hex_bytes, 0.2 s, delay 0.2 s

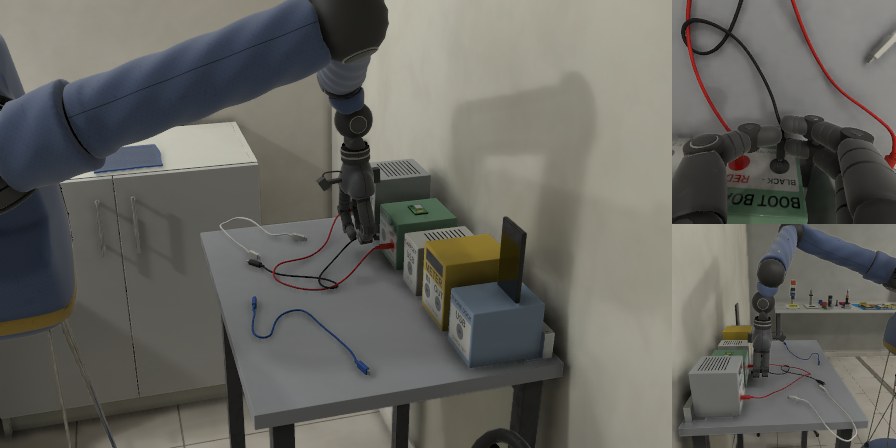R 50 735 1568, 6 100 2, -30 0 96, 0, tips 0 -14 158, 15 5 160, -15 12 160. Camera 778, 0 41 91, 100 0 0

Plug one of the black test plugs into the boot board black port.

7DB803809800800800FFF800800800800800800800800800
